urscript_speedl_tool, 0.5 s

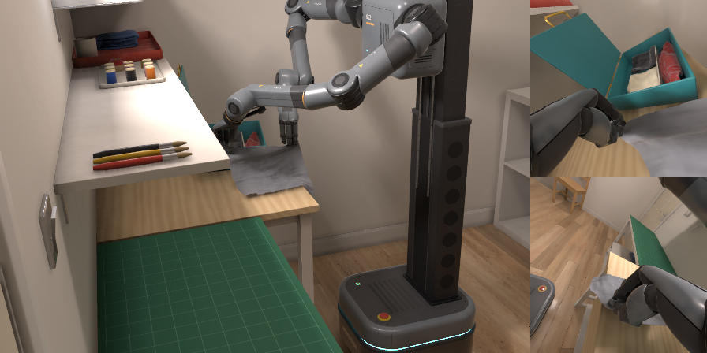R 59 684 1998, 1 100 3, -8 3 -100, 0, tips 15 45 121, 24 55 124, 6 55 124, -13 50 121. L -165 680 1927, -3 100 5, 62 6 -79, 0, tips 15 -47 121, 24 -54 125, 6 -53 124, -13 -48 121. Base. Camera 1581, -2 38 93, 100 6 0

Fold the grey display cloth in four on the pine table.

speedl(in_tool([0.032, 0.032, -0.010, 0.14, -0.01, -0.21]), a=5) # right
rq_move(255) # right
set_thumb([0.000, 0.000, 0.000]) # right
set_index([0.000, 0.000, 0.000]) # right
set_middle([0.000, 0.000, 0.000]) # right
set_ring([0.000, 0.000, 0.000]) # right
speedl(in_tool([-0.005, 0.067, -0.014, 0.21, -0.01, -0.04]), a=5) # left
rq_move(255) # left
set_thumb([0.000, 0.000, 0.000]) # left
set_index([0.000, 0.000, 0.000]) # left
set_middle([0.000, 0.000, 0.000]) # left
set_ring([0.000, 0.000, 0.000]) # left
set_base([0.000, 0.000, 0.000])
